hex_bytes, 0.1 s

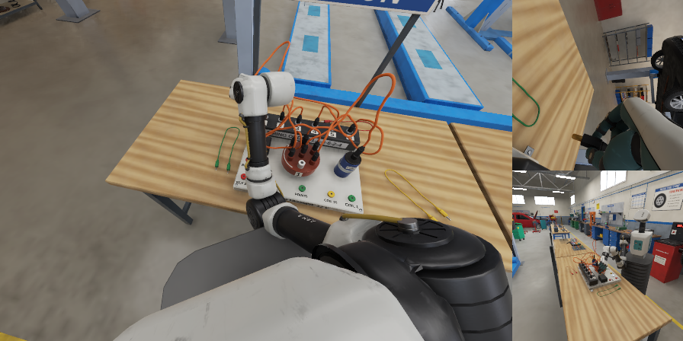R -26 391 512, 13 76 64, -94 -12 32, 2, tips 15 35 123, 16 60 125, 7 45 63, -10 43 56, -22 42 51. Base. Head -19 55. Camera 577, 2 86 51, 100 -3 0

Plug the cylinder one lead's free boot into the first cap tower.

7FF7F37F6800800800FFF80080080080080080080080080080080080080080080073779D82D800800
